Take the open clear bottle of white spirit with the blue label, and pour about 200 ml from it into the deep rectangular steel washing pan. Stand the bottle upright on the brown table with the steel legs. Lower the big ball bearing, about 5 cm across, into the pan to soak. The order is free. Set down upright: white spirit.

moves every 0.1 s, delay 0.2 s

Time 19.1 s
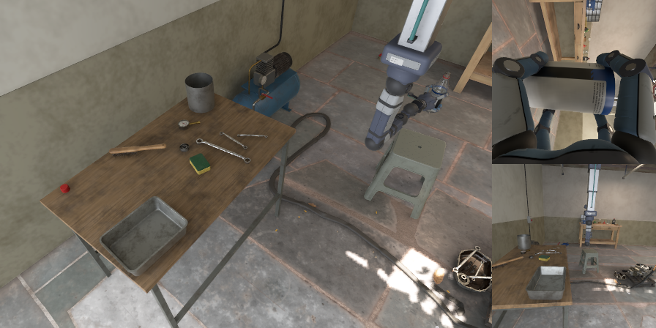C547 R765765622581508558546429446095t500439647i556499647m498550646r447501647e663781548

R500479500t499514499e500479500
R500478500e500479500
R500477500t499514500m511482497e501479501
R501479501t499514500e501479501
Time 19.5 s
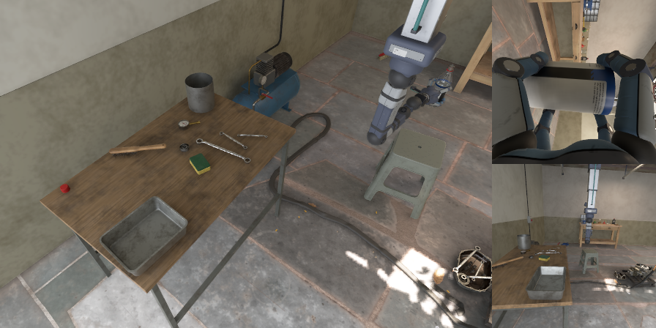C547 R765755621581508558546429446095t500439647i556499647m498550646r447501647e663772548

R501479501t499514500e500479500
R500479500t499514500i484511498e500479500
R500479500t499514499e500479500
R500478500t499514499e500479500
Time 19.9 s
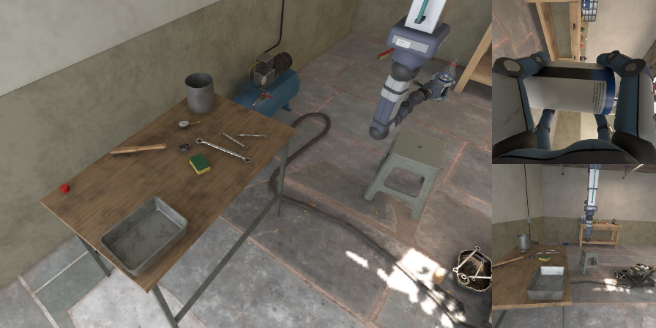C547 R765746622581508558546429446095t500439647i556499647m498550646r448501647e663763548

R500477500t499514499m512482497e501479501
R500478500t499514500e500480500
R501479500t499514500e500480500
R501481500t499514500e500479500
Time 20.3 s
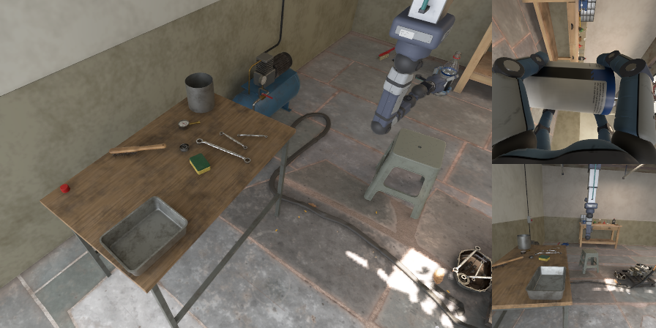C547 R765737622581508558546429446095t500440647i556499647m498550647r448501647e663754548

R500486500t499514499e498480499
R500493500t499514499e498487499
Rt499514499
Rt499514500
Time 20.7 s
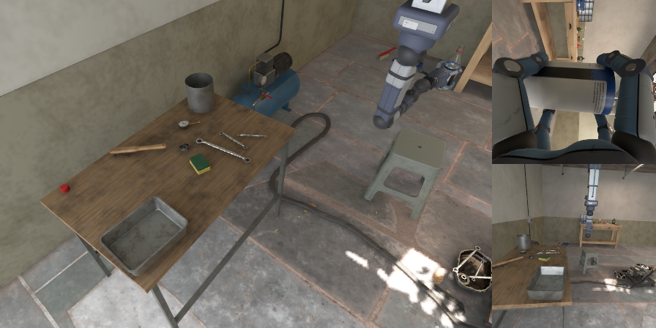C547 R765731621581508558546429446095t500440647i556499647m498550647r448501647e663747548

Rt499514500
Rt499514500
Rt499514499
Rt499514499 B499500498
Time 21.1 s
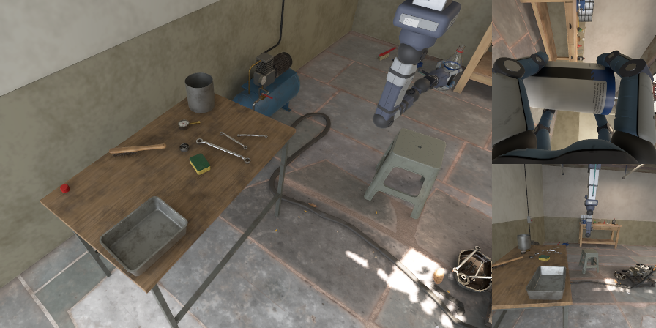C547 R765731621581508558546429446095t500440647i556499647m498550647r448501647e663747548

Rt499514499 B497500492
Rt499514499 B494500484
Rt499514500 B490500475
Rt499514500 B486500467
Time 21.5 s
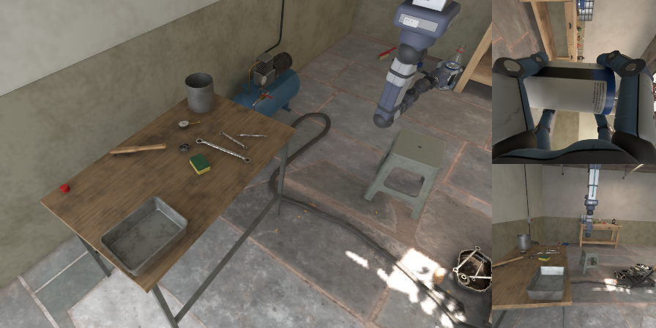C547 R766731619582508557545429445095t500440647i556499647m498550647r448501647e662747547

Rt499514500 B483499460
Rt499514499 B481499453
Rt499514499 B479500446
Rt499514499 B476501440
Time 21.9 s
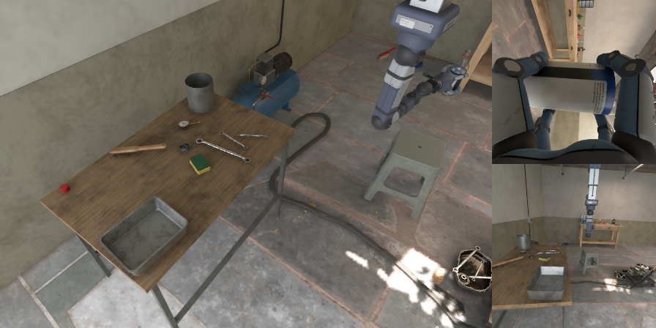C547 R768731604587508548539429441095t500440647i556499647m498550647r448501647e657747542

Rt499514499 B473501434
Rt499514500 B471500429
Rt499514500 B470500425
Rt499514500r519493497 B469501422
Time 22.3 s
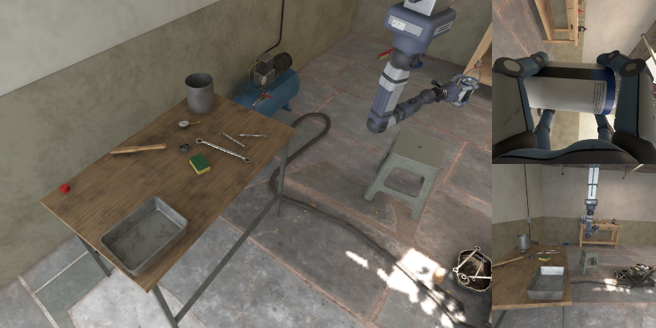C547 R769731577595508531528429435095t500440647i556499647m498550647r448501647e649747536

Rt499514499 B467501419
Rt499514499 B466501417
Rt499514499 B466501415
Rt499514499 B466501415
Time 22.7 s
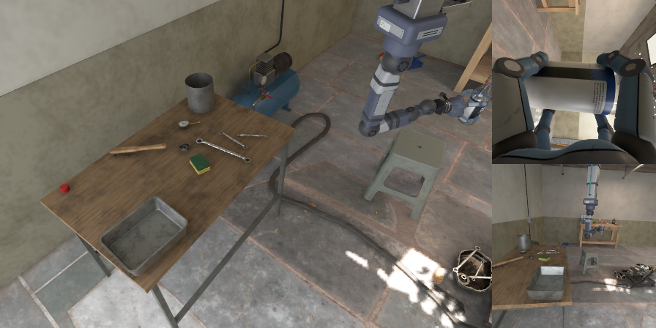C547 R763731542599508508512430430095t500440647i556499647m498550647r448501647e636747531

Rt499514500 B466501415
Rt499514500 B466501417
Rt499514500 B467501419
Rt499514499 B468501422
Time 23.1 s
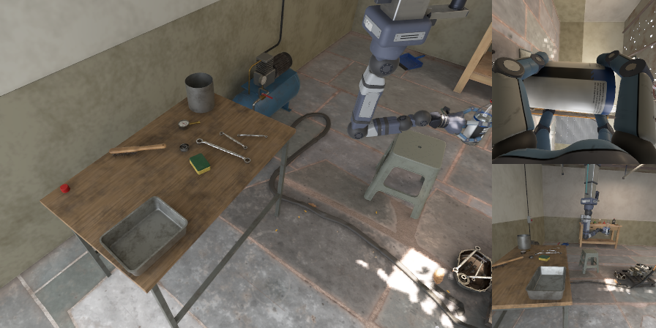C547 R748731507598508483494429429095t500440647i556499647m498550647r448501647e622747528

Rt499514499 B470501425
Rt499514499 B472501429
Rt499514499 B474500434
Rt499514500 B476500440
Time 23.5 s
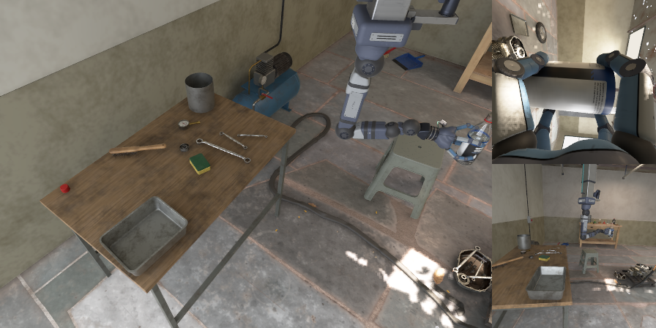C547 R727731480592508461478429433095t500440647i556499647m498550647r448501647e609747529

Rt499514500 B478500447
Rt499514500 B481500453
Rt499514499 B484500460
R501498500500500500500t499514499 B487500468
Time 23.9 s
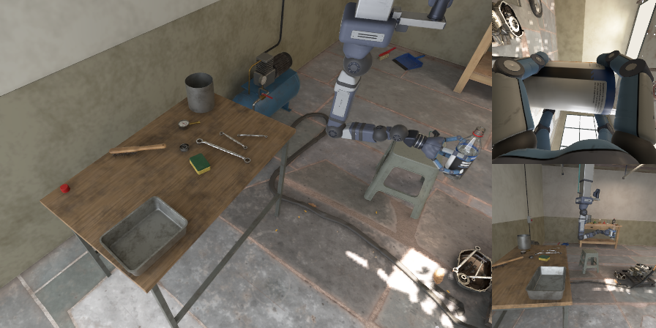C547 R709731465585508448468429437095t500439647i556499647m498550647r448501647e602747531

Rt499514499 B490500476
Rt499514500 B494500484
Rt499514500 B497500492
Rt499514500 B499499496
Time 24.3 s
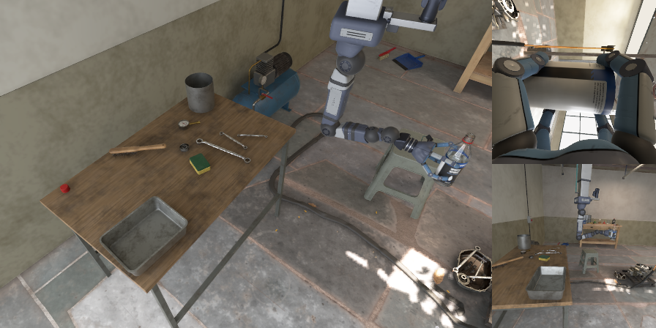C547 R696731457579509439462429440095t500440647i556499647m498550647r448501647e596747533

Rt499514499 B499496492
Rt499514499 B499493484
Rt499514499 B498490475
Rt499514499 B497487467
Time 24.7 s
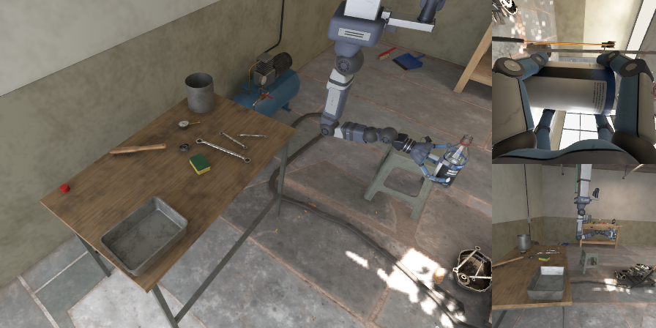C547 R694731454577508437460430441095t500440647i556499647m498550647r448501647e595747532

Rt499514500 B495484459
Rt499514500 B494482452
Rt499514500 B494479446
Rt499514499 B493477440
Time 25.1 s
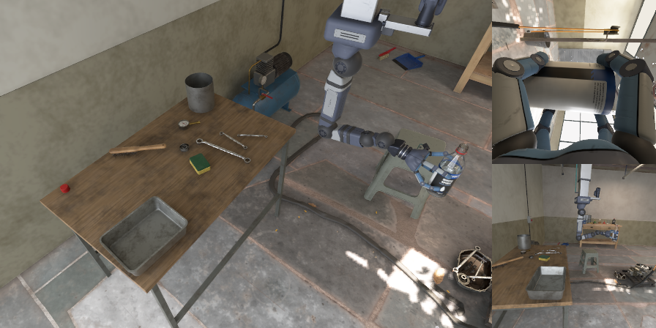C547 R681731440570508430454429446095t500439647i556499647m498550647r448501647e591747528

Rt499514499 B492475434
Rt499514499 B491473429
Rt499514499 B491471425
Rt499514500 B491470421
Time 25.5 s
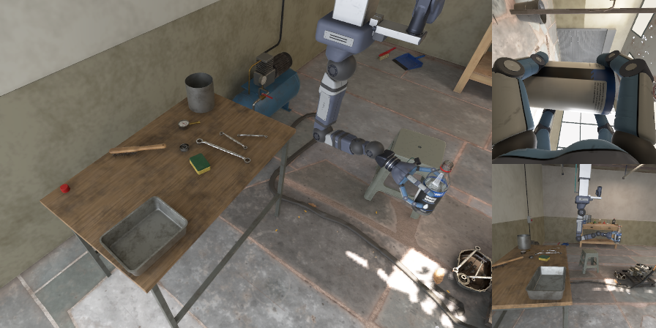C547 R660731421559508419446429454095t500440647i556499647m498550647r448501647e586747523

Rt499514500 B490469418
Rt499514500 B490468417
Rt499514499 B490468416
Rt499514499 B490468415
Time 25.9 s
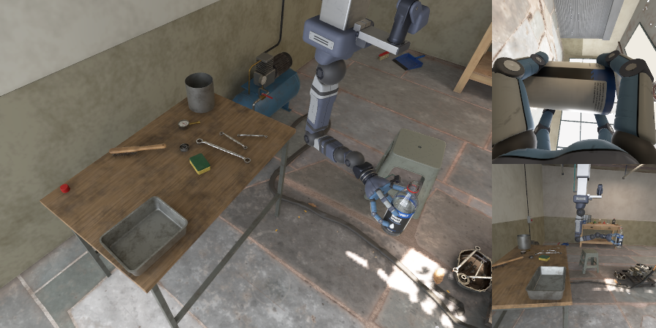C547 R619731398536508407436429469095t500439647i556499647m498550647r448501647e572747515

Rt499514499 B489468415
Rt499514499 B489468416
Rt499514500 B490469418
Rt499514500 B491470421
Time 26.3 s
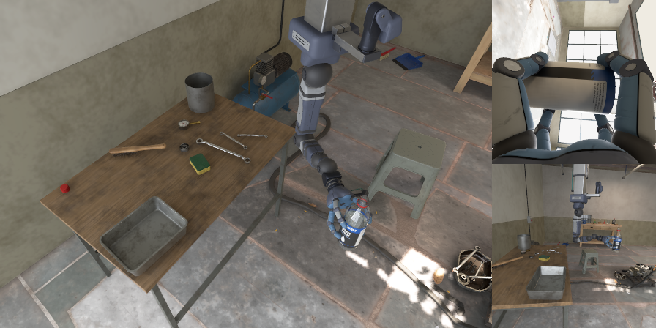C547 R575731387511508401431429486095t500440647i556499647m498550647r448501647e559747512

Rt499514500 B491472425
Rt499514499 B491473429
Rt499514499 B492475434
Rt499514499 B493477440
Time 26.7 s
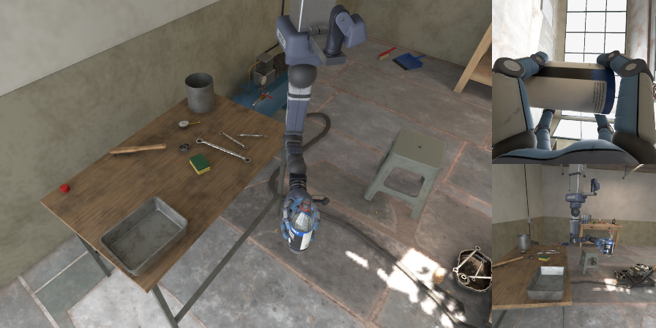C547 R533731387488508401429429502095t500440647i556499647m498550647r448501647e547747513

Rt499514499 B494479446
Rt499514500 B495481452
Rt499514500 B496484459
Rt499514500 B497487467
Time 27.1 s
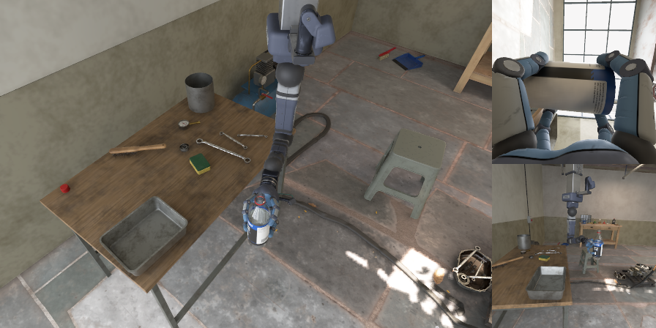C547 R503731394471508405431429515095t500440647i556499647m498550647r448501647e538747514

Rt499514499 B497490475
Rt499514499 B498494482
Rt499514499 B499497490
Rt499514499
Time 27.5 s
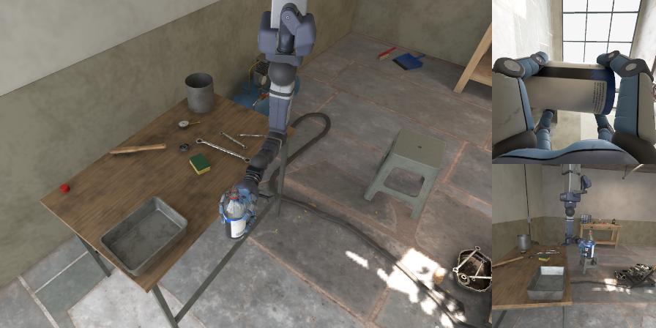C547 R487731399463508408432429521095t500440647i556499647m498550647r448501647e534747516

Rt499514500
Rt499514500
Rt499514500
Rt499514499
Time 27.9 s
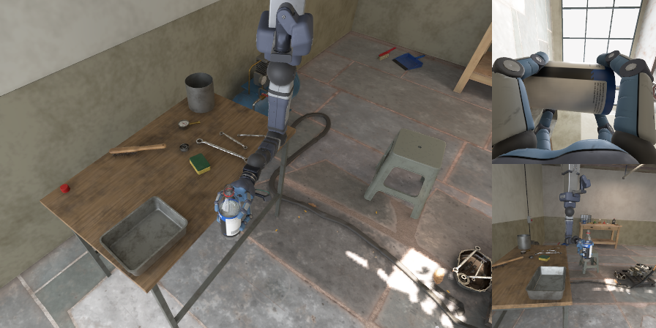C547 R485731400462508408433429522095t500440647i556499647m498550647r448501647e534747516

Rt499514499
Rt499514499
Rt499514499
Rt499514500
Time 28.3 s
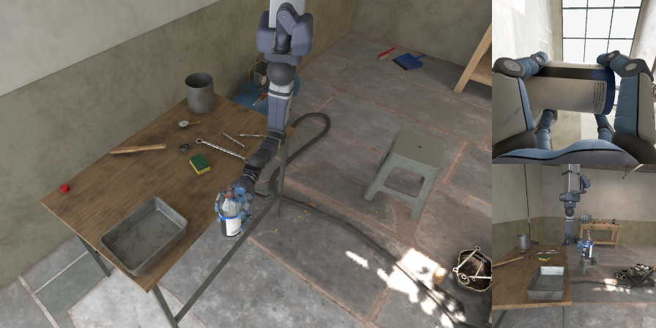C547 R485731400462508408433429522095t500440647i556499647m498550647r448501647e534747516

Rt499514500
Rt499514500
R496500498499501498500t499514499
R492501495498502496500t499514499
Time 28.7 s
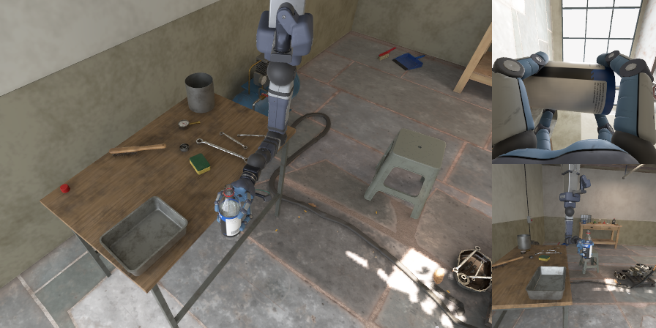C547 R485731400462508408433429522095t500439647i556499647m498550647r448501647e534747516

R484503491496503493500t499514499
R478506487493504489500t499514499
R472508485492505486500t499514500
R469508484491506485500t499514500
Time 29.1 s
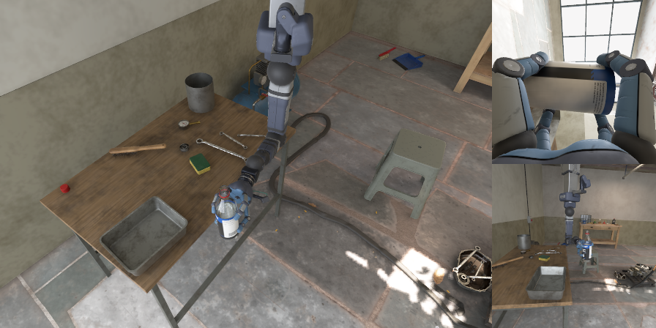C547 R481732397459508409428436527095t500440647i556499647m498550647r448501647e532747512

R468508483490506485500t499514499m512483497
R468508483490505485500t499514499
R468508483490505485500t499514499
R468508483490505485500t499514499i484510498
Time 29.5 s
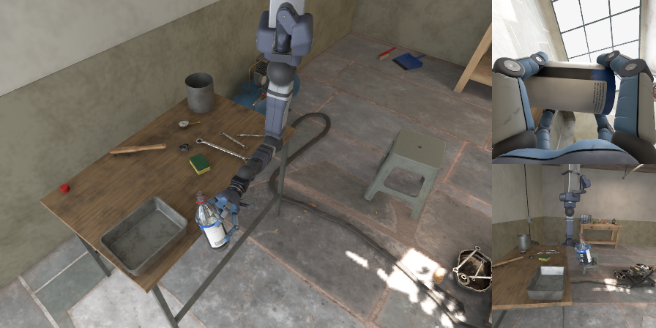C547 R467736390453505412419458541095t500440647i556499647m498550647r448501647e527746502

R468509483489504485500t499514500
R469509483489504485500t499514500
R471509484489504485500t499513500
R474508485489503484500t499513499
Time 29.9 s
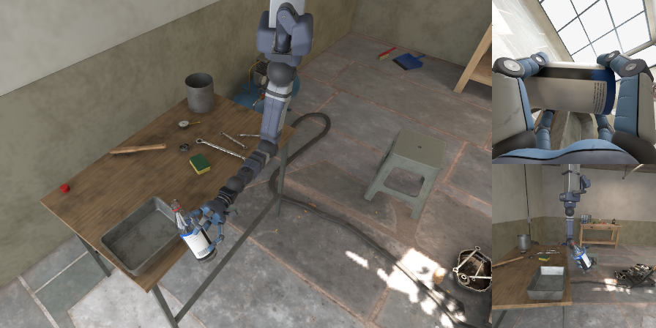C547 R454740383448502414415483551095t500440647i556500647m498551647r448502647e520744492

R478508488489502484500t499513499
R482508491489502485500t499513499
R489509494490501485500t499513500
R494509497491501485500t499513500m511482497
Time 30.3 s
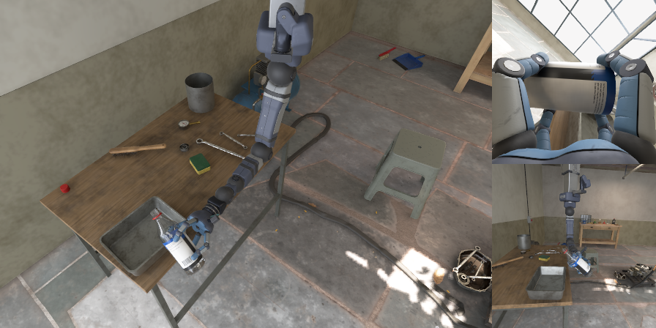C547 R443744377445500416417512554095t500440647i556500647m498551647r448502647e514740485

R498507499491500487500t499513500
R500504499492500488500t499513499
R500503499493500489500t499513499
R500501499494500491500t499513499r519491497
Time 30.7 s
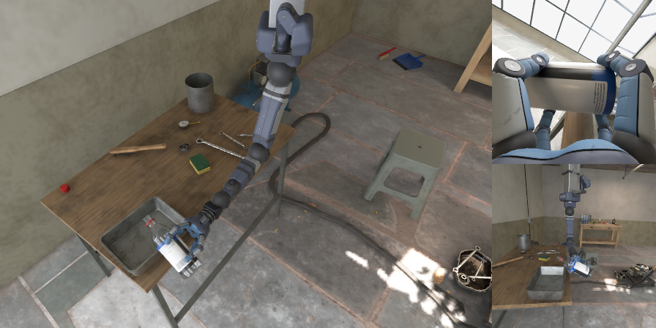C547 R441747376444500417421533552095t500441647i556500647m498551647r448502647e513739484

R500501500495500492500t499512500
R500500500495500493500t500518498i478499497m502475495r524497496
R500500499495500494500
R499500499496500494500
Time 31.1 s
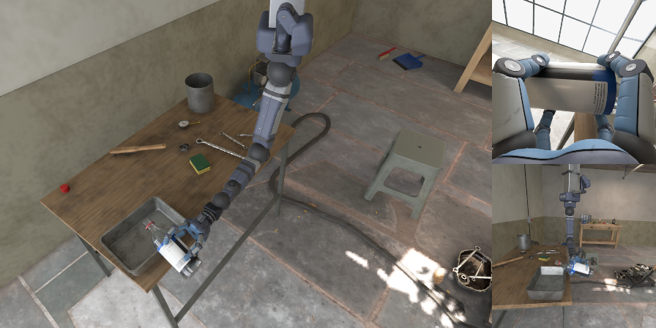C547 R441749376444500417428550548095t500441647i556500647m498552647r448503647e513739483

R499499499496500494500t500518498i478502497r525496495
R499498500496500494500
R500499500496500494500
R500499500496500495500
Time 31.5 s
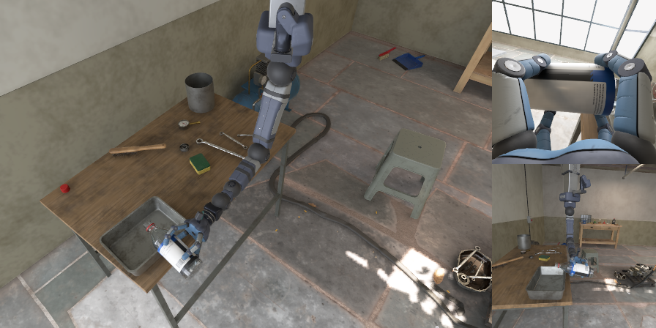C547 R441749376445500417433559545092t500443646i553497646m497551646r447505647e512739483

R500499499497500495500
R500499499497500496500
R500499499498500497500
R500499500499500498500
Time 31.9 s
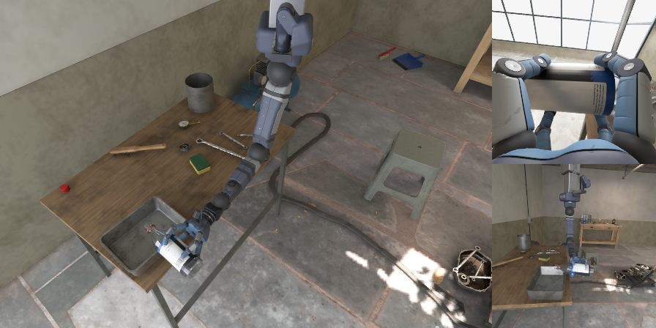C547 R441749376445500417438566542092t500444646i553497646m497551646r447505647e513739483

hold
hold
hold
hold
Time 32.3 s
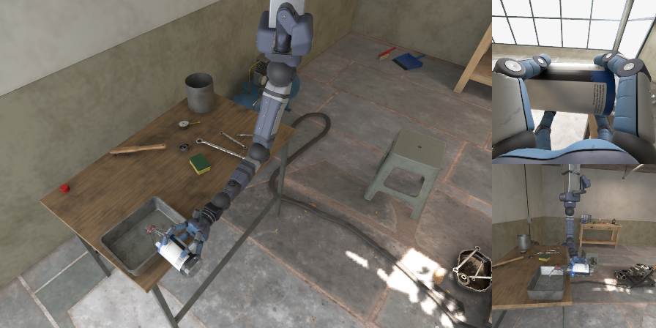C547 R441749376445500417439568540092t500444646i553497647m497551646r447505647e513739483

hold
R499499499
hold
hold
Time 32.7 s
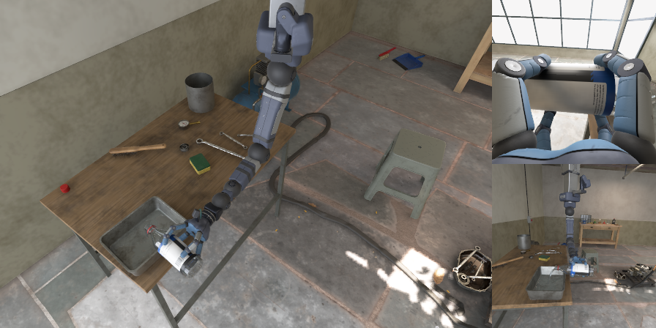C547 R441749376445500417439568541092t500444646i553497647m497551646r447505647e513739483

hold
hold
hold
hold
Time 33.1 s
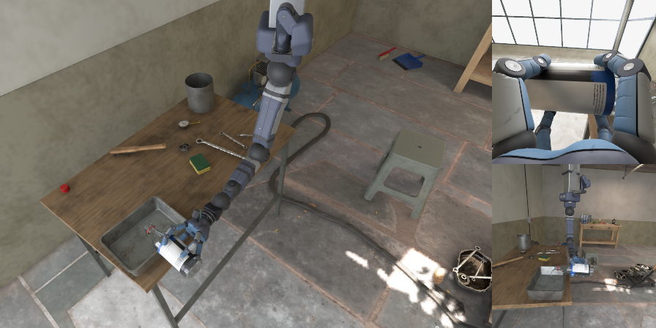C547 R441749376445500417439568541092t500444646i553497647m497551646r447505647e512739483

hold
hold
hold
hold
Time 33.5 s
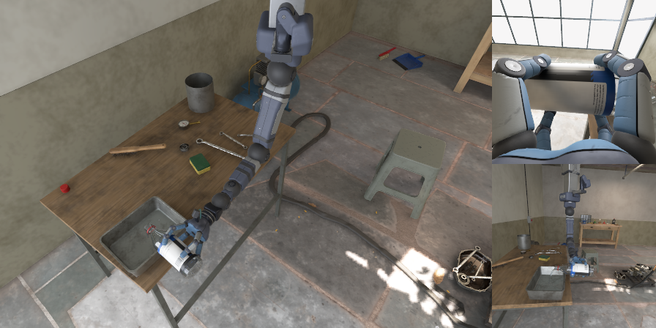C547 R441749376445500417439568541092t500444646i553497647m497551646r447505647e512739483

hold
R500499500501500502500
R500499500503500504500
R500498500505500508500
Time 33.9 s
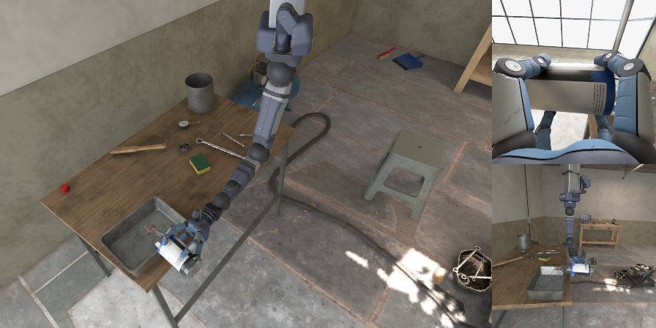C547 R441749376445500417439568541092t500444646i553497647m497551646r447505647e512739483

R500497499508500512500
R499497500510500514500m503475495r526495495
R497496503510501515500
R493492511511502516500
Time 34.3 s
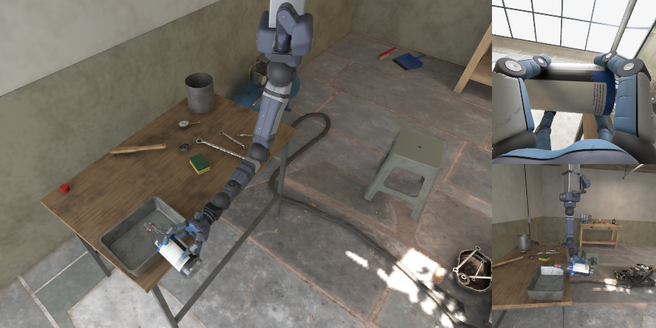C547 R441748376444500417431555546091t500444646i553497646m497551646r447505647e513739483

R488488518511504515500
R482485527511505514500
R478482531511506514500
R477481534512507514500
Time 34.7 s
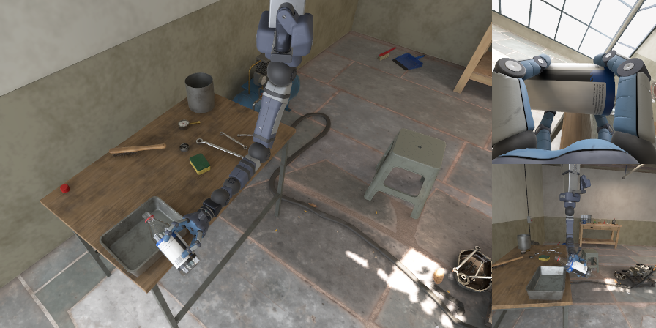C547 R438746380442501419423533555091t500444646i553496646m497550646r447505646e513740486

R477481534512507513500
R476482536512508512500
R474483538512508512500
R473485540513509511500
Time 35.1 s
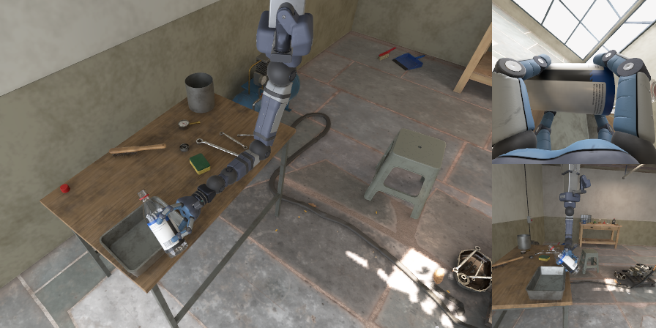C547 R429739395434502425425506566090t500444646i553496646m497550646r447505646e514742492

R471488543512509510500
R470491544511510508500
R470495545510510507500
R470497545509510506500
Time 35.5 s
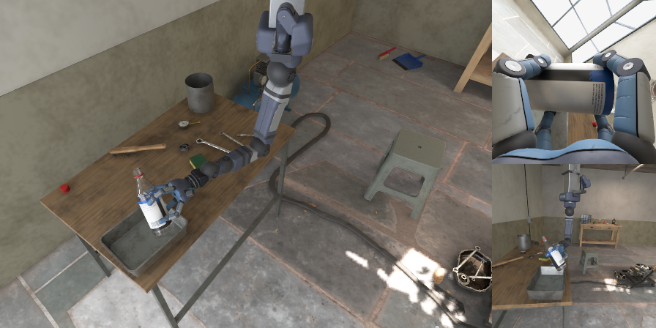C547 R417732412425504434435481573090t500444646i552495646m497550646r447505647e514743497

R470499545509510505500
R469499545509511505500
R469499545509511505500
R469499545510510504500
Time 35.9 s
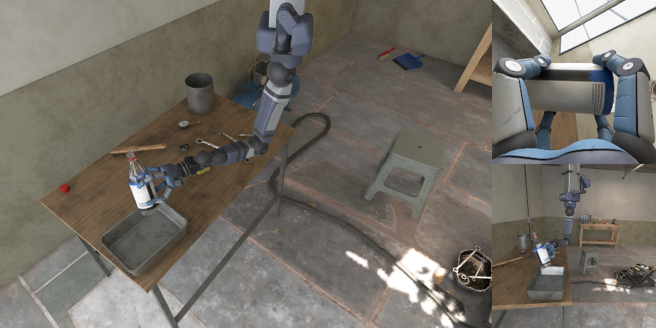C547 R402731434415506448450463578090t500444646i552495646m497549646r447505647e511743501

R470499546510510503500
R469498545510510503500
R470499545510509503500
R469501545510509502500
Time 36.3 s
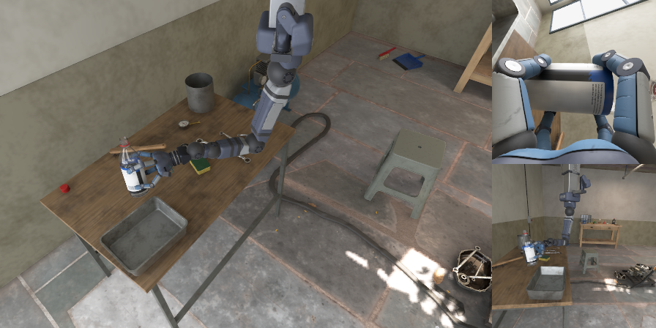C547 R391732452408507460462450578089t500444646i552495646m497549646r447505646e508743502

R470505545510509502500
R473516539509508502500
R478527533507507501500
R486535522505504500500
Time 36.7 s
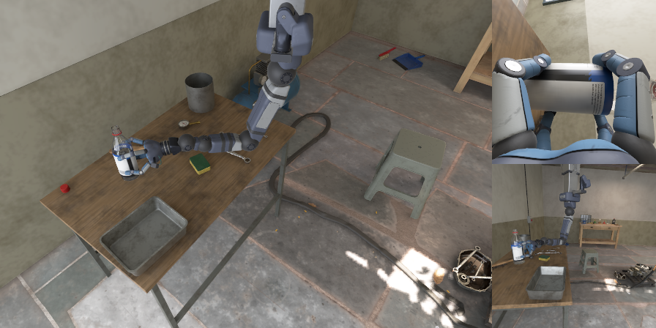C547 R376733474403508475476436573089t500444646i552495646m497549646r448505646e500740505

R493535511502502500500
R498530503501501500500
R499522500
R499514500
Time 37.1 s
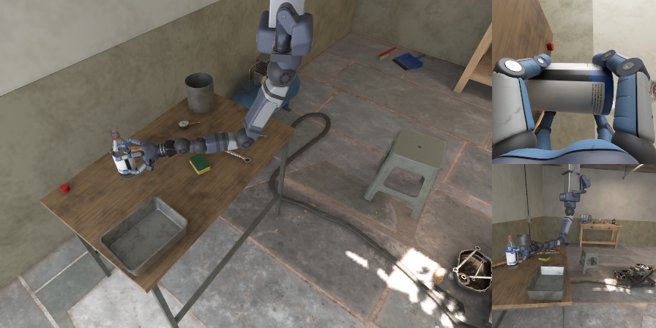C547 R371748482402509481480431570089t500444646i552495646m497549646r448505646e498739506

R499508500
R500503500
hold
hold
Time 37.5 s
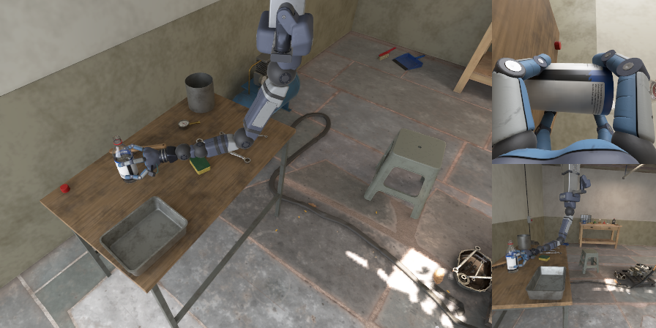C547 R371754482402509481480431570089t500444646i552495646m497549646r448505646e497739506

hold
hold
hold
R499501500
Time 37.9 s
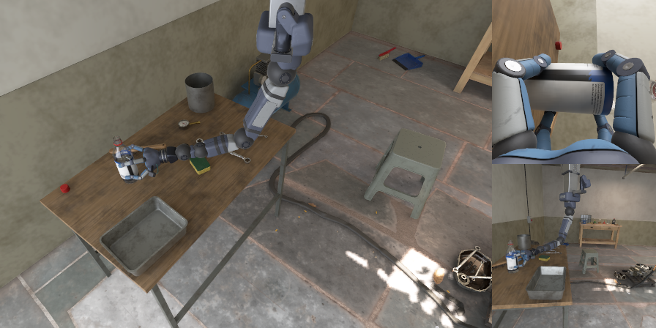C547 R371754482402509481480431570089t500444646i552495646m497549646r448505646e497739506

R499503500
R499504500
R500503500
R500504500
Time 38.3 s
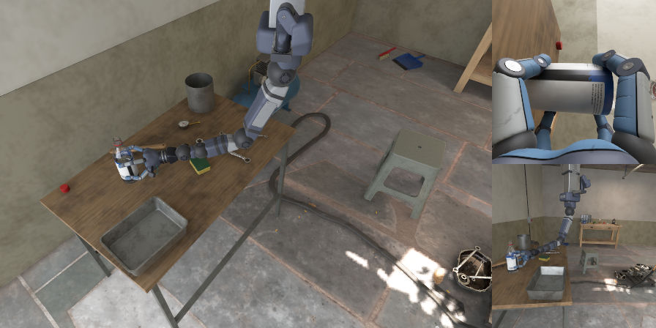C547 R371755482402509481480431570089t500444646i552495646m497549646r448505646e497739506

R500504500
R499504500
R500505500
R500499500500500500500
